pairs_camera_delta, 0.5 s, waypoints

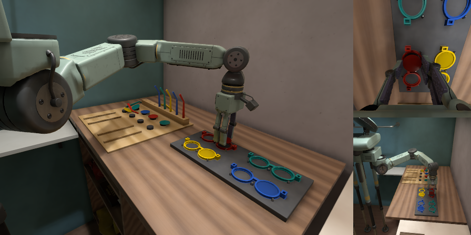R 163 60 615, -3 93 37, -76 22 -61, 45. Base. Camera 1135, 3 -93 -37

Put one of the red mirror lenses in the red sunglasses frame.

position x=+0 y=+12 z=+5 grip=+15
